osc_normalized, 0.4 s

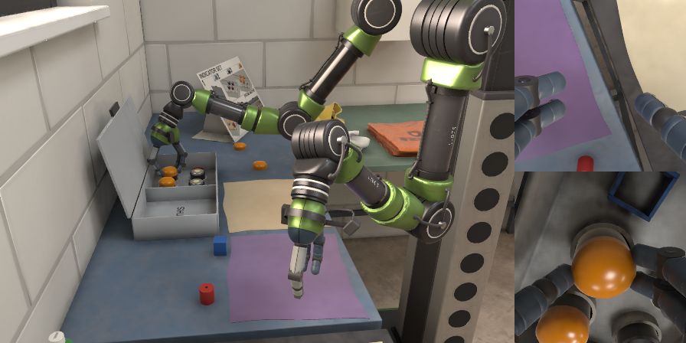R 683 -248 53, 0 0 -100, -83 -56 0, 39, tips 0 -27 144, 12 30 146, -12 29 147. L 376 397 119, 0 0 -100, 43 90 0, 52, tips 0 35 146, 12 -34 146, -12 -34 146. Base. Camera 502 1003 594, -7 -91 -41, -100 8 -1

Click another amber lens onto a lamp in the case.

[0.000, 0.000, 0.000, 0.000, 0.000, 0.000, 0.28, 0.000, -0.206, 0.073, 0.000, 0.178, 0.048, 0.000, 0.178, 0.048, 0.000, 0.000, 0.000, 0.000, 0.000, 0.000, 0.17, 0.000, 0.000, 0.000, 0.000, 0.000, 0.000, 0.000, 0.000, 0.000, 0.000, 0.000, 0.000]
